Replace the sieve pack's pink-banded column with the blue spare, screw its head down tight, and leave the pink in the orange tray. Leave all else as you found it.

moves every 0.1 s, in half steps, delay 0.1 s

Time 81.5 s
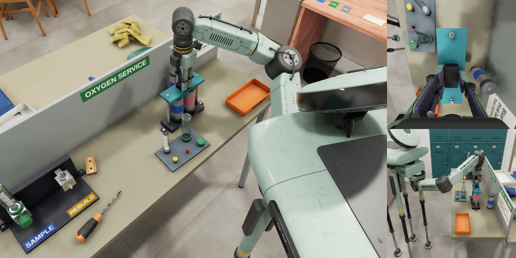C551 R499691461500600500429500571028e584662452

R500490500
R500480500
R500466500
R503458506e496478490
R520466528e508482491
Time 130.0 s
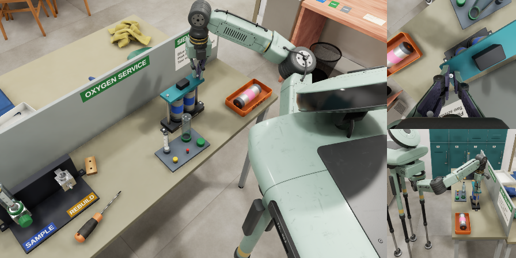C551 R513692475500600500400500497008e595660450

R500500500501618499500e505464483
R500500500501618499500
R500500500501620499500e501482490
R501500501500618500500
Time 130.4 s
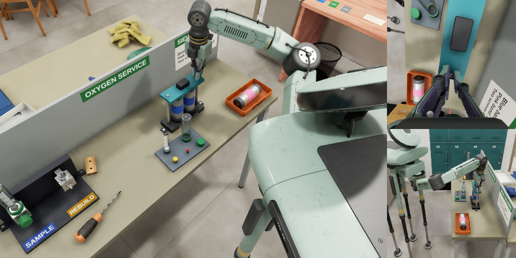C551 R513692475500600500430500572008e596654447

R500500500500620500500e500496497
R500500500501620499500
R500500500501618499500e499502501
R500500500501620499500
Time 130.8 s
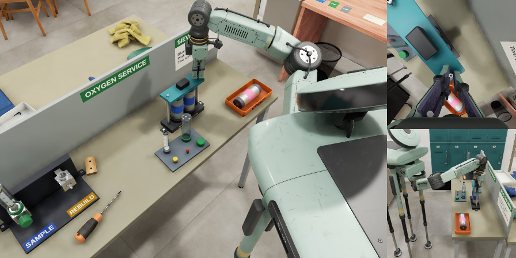C551 R513692475500600500506500600008e596653447

R500500500500620500500e500506503
R500500500501618499500e501504501
R500500500501618499500e500506503
R500500500503618500500e501498499
